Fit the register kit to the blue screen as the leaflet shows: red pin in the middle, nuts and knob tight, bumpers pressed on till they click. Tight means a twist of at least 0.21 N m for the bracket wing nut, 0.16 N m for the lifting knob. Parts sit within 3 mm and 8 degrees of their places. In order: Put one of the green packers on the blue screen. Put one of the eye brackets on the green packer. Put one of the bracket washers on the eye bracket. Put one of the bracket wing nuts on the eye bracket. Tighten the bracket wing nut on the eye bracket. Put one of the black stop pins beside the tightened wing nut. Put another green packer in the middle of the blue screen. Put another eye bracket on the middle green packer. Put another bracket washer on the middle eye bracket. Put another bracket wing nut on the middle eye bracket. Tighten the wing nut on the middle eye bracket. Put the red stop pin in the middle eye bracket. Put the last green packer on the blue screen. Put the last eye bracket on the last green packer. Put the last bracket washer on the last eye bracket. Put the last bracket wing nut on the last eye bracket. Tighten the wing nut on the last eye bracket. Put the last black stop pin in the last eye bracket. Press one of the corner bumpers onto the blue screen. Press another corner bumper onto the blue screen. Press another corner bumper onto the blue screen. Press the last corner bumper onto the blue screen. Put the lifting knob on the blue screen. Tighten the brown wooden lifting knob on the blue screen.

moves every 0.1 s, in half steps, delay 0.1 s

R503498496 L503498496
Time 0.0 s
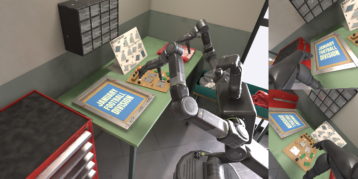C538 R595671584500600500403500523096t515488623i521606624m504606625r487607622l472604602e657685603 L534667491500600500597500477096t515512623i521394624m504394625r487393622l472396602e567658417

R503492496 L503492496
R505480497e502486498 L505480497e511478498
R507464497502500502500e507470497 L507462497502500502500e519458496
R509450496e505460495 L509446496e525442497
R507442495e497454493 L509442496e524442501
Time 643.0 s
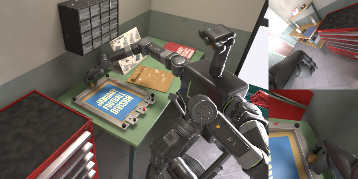C538 R433732553501600500400501495026t514524624i524564625m507567625r490540562l479540556e529658570 L530646341500600500587500549000t513451621i521455623m505450625r488449622l472412610e612641328

R504496501502578500500t502515496i499491497m499488495r500500497l500500498
R502498498502586500500t503518495m500487495l500500498
R502496498500594500500r500501497l500501498
R502496498500598500500i498492498l500501498e449506458
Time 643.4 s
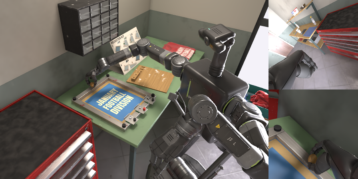C538 R433732554500600500411500546025t514524624i524563625m506566625r490540559l479540553e527659568 L530646342500600500587500549000t513451621i521455623m505450625r488449622l472412610e612641328

R503496496500600500500r500501498
R503496496502600498500
R503498496500600498500t502517496r500501499l500501499
R505498495500600498500
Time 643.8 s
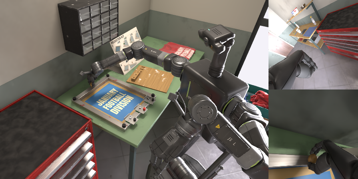C538 R432732554500600500457500590025t515525624i524563625m507567626r490541557l478541552e517660559 L530646341500600500587500549000t513451621i521455623m505450625r488449622l472412610e612641328

R505496495500598498500
R505498493500588498500r499501499
R503496494498580498500
R503496494498564500500
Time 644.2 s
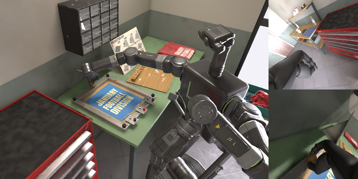C538 R433732554500600501516499599025t515524624i524563625m507566626r490542556l478542551e506664544 L530646341500600500587500549000t513451621i521455623m505450625r488449622l472412610e612641328

R505498493498538500500
hold
hold
hold
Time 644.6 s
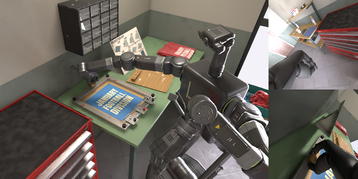C538 R433732554499600500538500592025t515524624i524563625m507566625r489543556l478542551e501667532 L530646341500600500587500549000t513451621i521455623m505450625r488449622l472412610e612641328

Rt501514497i499493498m499490496
R503498494498498498500t500505499i500497499m500496499
Rt500499500i500501500m500501500
R503498493498496500500t500499500
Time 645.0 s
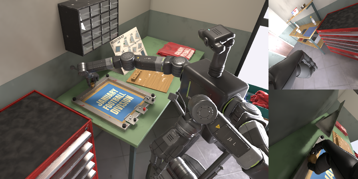C538 R433732554500600500538500593027t515523624i524563625m506566626r489543556l478542551e501667532 L530646341500600500587500549000t513451621i521455623m505450625r488449622l472412610e612641328

R503498494498494500500t500498500i499502500m500502500
R503498496500486500500t500497500i499502500m500502500e506488520
R503496496500462500500t500495500i500505500m500505500r500500501l500500501
R504496499500436500500t500498500i500507500m500505499r500500503l501498503
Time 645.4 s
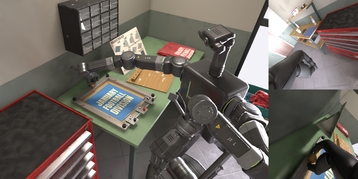C538 R432732554500600500531500595033t516521624i524568626m506570626r489543556l478542551e501666534 L530646341500600500587500549000t513451621i521455623m505450625r488449622l472412610e612641328

R504496499498416500500i500507499m500504499r500499504l501497504
R504498501498408500500i500503500m500501500r500498507l500499503
R502498498500404500500r500500504l500500502
R502498498500404500500t499501500m500499500r500501504l500500502
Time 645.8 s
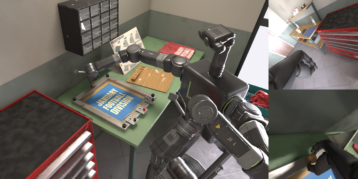C538 R433732554501600500477500597040t516519624i524574625m506574625r490541562l478540555e510662550 L530646342500600500587500549000t513451621i521455623m505450625r488449622l472412610e612641328

R502496498500402502500i500499500r500500502
R502496498498402502500r500500502l501500502
R502496498498402502500
R502496498500404500500r500499501l501500502
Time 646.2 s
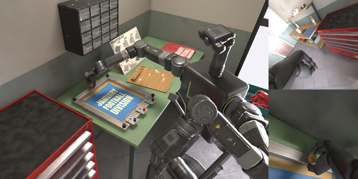C538 R433733553501600500422500563038t515520624i524573625m506573625r490541564l478540557e521660563 L530646341500600500587500549000t513451621i521455623m505450625r488449622l472412610e612641328

R502496500500410500500
R502496500498418500500r500499501
R500496502498426502500l500500501
R500496500498432502500
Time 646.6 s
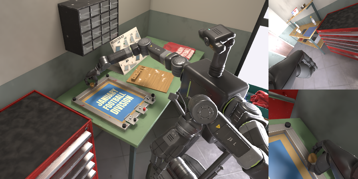C538 R433733553501600500401501510038t515520624i524573625m506573625r490540566l479539559e528658569 L530646341500600500587500549000t513451621i521455623m505450625r488449622l472412610e612641328

R500496502500436502500
R500496500500436502500
R500496500500434500500
R500498498500432500500
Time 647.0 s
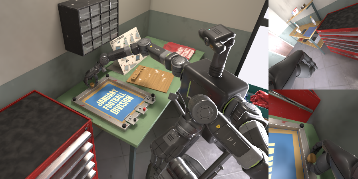C538 R433732553501600500405501468038t515520624i524573625m506573625r490540566l478539559e528659569 L530646341500600500587500549000t513451621i521455623m505450625r488449622l472412610e612641328

R499496496500430500500
R501496496500430502500
R500496498500430502500
R502498498500438502500
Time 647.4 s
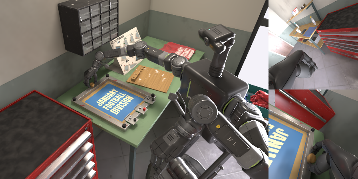C538 R432732553500600500429500429038t515520624i524573625m506573625r490540566l478539559e522662564 L530646341500600500587500549000t513451621i521455623m505450625r488449622l472412610e612641328

R503498496500462500500
hold
L504498499
hold
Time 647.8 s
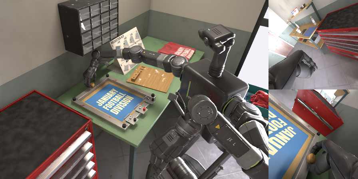C538 R432732553500600500447500415038t515520624i524573625m506573625r490540566l478539559e514666555 L530646341500600500587500549000t513451621i521455623m505450625r488449622l472412610e612641328

hold
hold
Rt500504500i500496500m500496500
Rt500505500i500495500m500495500
R502498500500502500500t501500500i500495500m500495500
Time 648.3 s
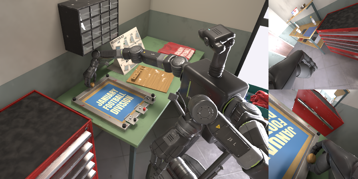C538 R432732553500600500447500415035t515521624i524571625m506571625r490540566l478539559e514666555 L530646341500600500587500549000t513451621i521455623m505450625r488449622l472412610e612641328

R502498498500504500500t500499500i500495500m500495500
R502498498500506500500i500495500m500495500
R502496498500512500500i500495500m500495500
R502496500500538500500i500495500m500495500e534476543
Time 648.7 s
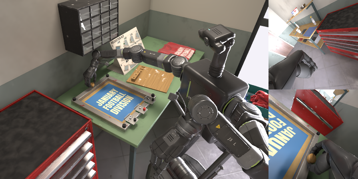C538 R432732553500600500444500417030t515520624i524566626m506565625r490540566l478539559e515666556 L530646341500600500587500549000t513451621i521455623m505450625r488449622l472412610e612641328

R504498503502564500500i499500500m500497500
R506498501500578500500t501509499i499497499m500498499
R506496501500574502500t502516497i499493498m500495497r500500497l501500498
R504496501500570502500t502522494i499489496m499490495
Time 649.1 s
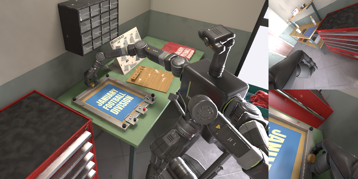C538 R432733553501600501416501445028t514521624i524565626m507565626r490540566l478539559e523661565 L530646341500600500587500549000t513451621i521455623m505450625r488449622l472412610e612641328

R502496500500566502500t503520495m499488495r500500497l501500497
R502496498500564502500i498487496m499487495r500500497
R502494498500564502500l501500498
R502496498500568500500r500500497l500500498
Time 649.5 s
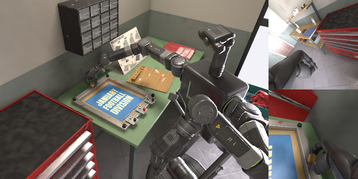C538 R433733553500600500401500485026t514523624i524564625m506565625r490540562l479539556e529659569 L530646341500600500587500549000t513451621i521455623m505450625r488449622l472412610e612641328

R502496498500572500500r500500497l500500498
R503496496502576500500
R503496496502584500500r500501497l500501498
R503496496502592500500
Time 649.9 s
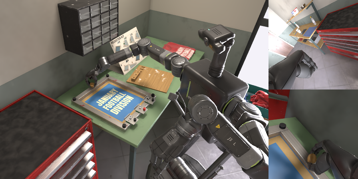C538 R433733554500600500405500532026t514523624i525564626m506564626r490540559l479540554e528659569 L530646341500600500587500549000t513451621i521455623m505450625r488449622l472412610e612641328

R503496496500598500500e446506455
R503496496500600500500t505520495r500501498l500501498
R501494496502600500500
R501496496502600498500
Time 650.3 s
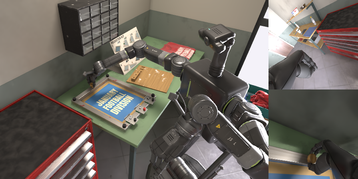C538 R433733554500600499443500582026t514523624i524564625m506564625r490541557l478541552e520660562 L530646341500600500587500549000t513451621i521455623m505450625r488449622l472412610e612641328

R501496496500600498500r500502499
R500496498500598498500
R502496498500590500500
R500496498500580500500
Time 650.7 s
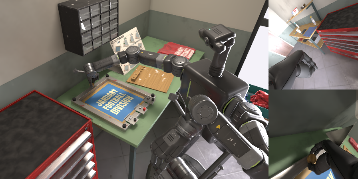C538 R433733554500600500504500600026t514523624i524563625m506563625r490543555l478541551e508664548 L530646341500600500587500549000t513451621i521455623m505450625r488449622l472412610e612641328

R502496498500562500500
R502496498500536498500
hold
hold
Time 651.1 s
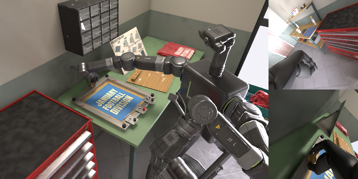C538 R433733554500600500537500593026t514523624i524563625m506563625r490543555l478541551e501668532 L530646341500600500587500549000t513451621i521455623m505450625r488449622l472412610e612641328

hold
Rt503517496i498491497m500491496
Rt501507499i499497499m500497499
Rt500499500i500501500m500501500
R502496498500498500500t500499500i500501500m500501500
R504496499500494500500t500498500i500502500m500502500
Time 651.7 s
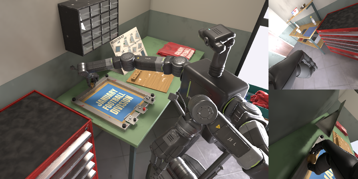C538 R433733554500600500537500593028t514521624i524564626m506564626r490543555l478541551e501668531 L530646341500600500587500549000t513451621i521455623m505450625r488449622l472412610e612641328

R502496498500486500500t500498500i500502500m500502500
R502496500500462500500t500495500i500506500m500506500r500499501l500500501e525480558
R502496498500436500500t500497500i500507500m500508500r500498504l500499503
R506498499500416500500t501500500i499506500l501497504
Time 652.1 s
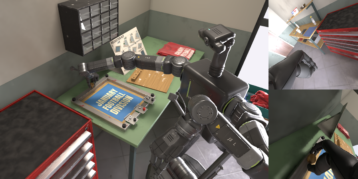C538 R432732553500600500527500596034t514519624i525568626m506567626r490543556l478541551e502666536 L530646341500600500587500549000t513451621i521455623m505450625r488449622l472412610e612641328

R504496499500408502500t501503500r500498507l501498505
R502498498500404502500l501499503
R502496498500402500500r500500504
R502496498498402500500t500501500r500500502l500500502
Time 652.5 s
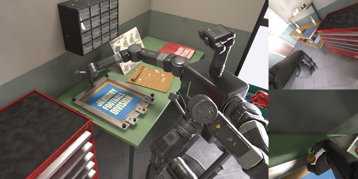C538 R433732554500600500469500595039t515519624i524573626m506574626r490540563l479539556e513662554 L530646342500600500587500549000t513451621i521455623m505450625r488449622l472412610e612641328

R502496498498402500500r500500502
R500496498498402502500
R500496498500402502500l500500502
R500496500500408502500
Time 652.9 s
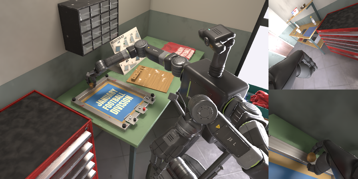C538 R433733553501600500418501557039t515520624i524574626m506574626r491540565l478539558e524660566 L530646341500600500587500549000t513451621i521455623m505450625r488449622l472412610e612641328

R502496500500418500500
R500496500498426500500r500500501
R500496500498432502500
R500496500498436502500
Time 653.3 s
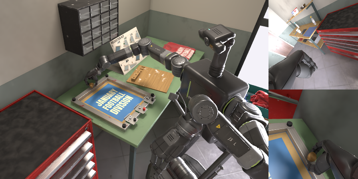C538 R433733553501600501400501504039t515520624i524574626m506574626r490540566l478539560e529658570 L530646341500600500587500549000t513451621i521455623m505450625r488449622l472412610e612641328

R500496502500436502500
R500496500500434500500
R500496498500430500500
R501496496500430502500
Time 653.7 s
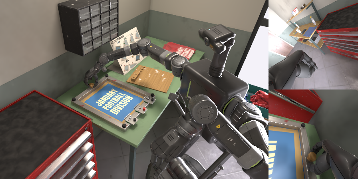C538 R433733554501600501407501463039t515520624i524574626m506574626r491540566l478539560e527659568 L530646341500600500587500549000t513451621i521455623m505450625r488449622l472412610e612641328

R501496496500430502500
R500498498500430500500
R501498496500438500500
R503498496500462500500
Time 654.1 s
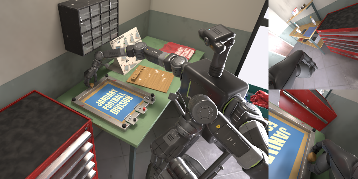C538 R432732553500600500433500425039t515520624i524574626m506574626r491540566l478539560e519664561 L530646341500600500587500549000t513451621i521455623m505450625r488449622l472412610e612641328

hold
R504496501500498500500
hold
hold
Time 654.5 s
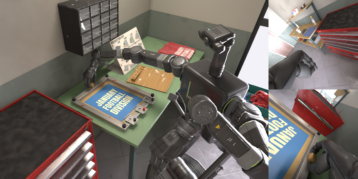C538 R432733553500600500447500415039t515520624i524574626m506574626r491540566l478539560e514667555 L530646341500600500587500549000t513451621i521455623m505450625r488449622l472412610e612641328

Rt500502500i500497500m500498500
Rt500505500i500494500m500494500
R502496498500502500500t500505500i500494500
R502496498500504500500t500505500i500494500m500494500
